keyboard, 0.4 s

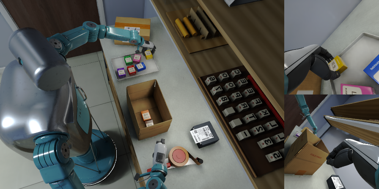R 118 930 252, 12 82 56, 18 -57 80, 0, tips 15 41 124, 21 51 126, 5 49 125. L 92 1125 984, 3 100 7, -95 5 -31, 43, tips 15 -18 124, 21 -76 126, 4 -76 125. Base. Camera 1161, 4 87 49, 100 -4 0

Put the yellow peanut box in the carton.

L> a12 r83 s57 k1 j3 x15
